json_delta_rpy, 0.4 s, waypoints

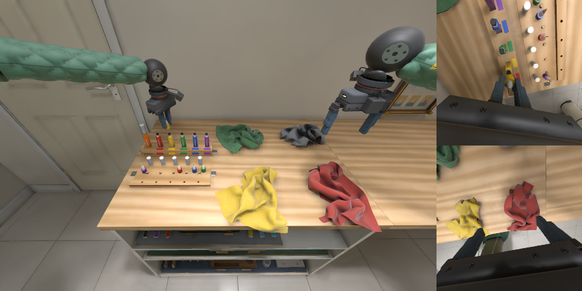R 536 -400 260, 0 0 -100, 0 -100 0, 110. L 740 200 164, 0 0 -100, -87 50 0, 20. Base. Camera 145 -5 533, 77 -2 -64, -3 -100 0

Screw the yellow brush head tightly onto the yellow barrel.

{"right": {"position": {"x": 0.6, "y": 0.2, "z": -0.3}}, "left": {"position": {"x": 1.4, "y": -0.6, "z": -32.3}, "rotation": {"roll": 0.0, "pitch": -0.1, "yaw": 0.0}, "grip": 0.00}}
